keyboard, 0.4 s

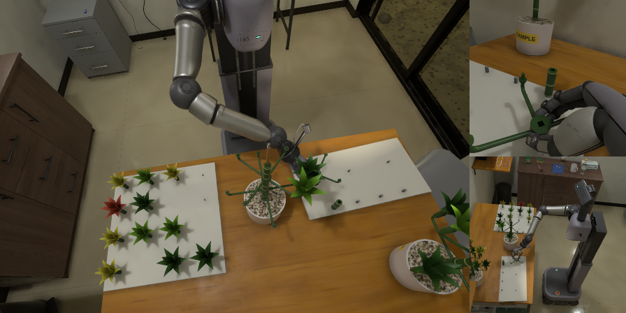R 212 744 321, 63 76 13, 21 0 -98, 18, tips 12 24 104, 20 54 105, 6 55 105, -8 34 50. Base. Camera 807, -8 88 47, 100 9 0

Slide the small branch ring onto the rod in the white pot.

> a4 r21 w6 e2 x15 ring 0 1 -2
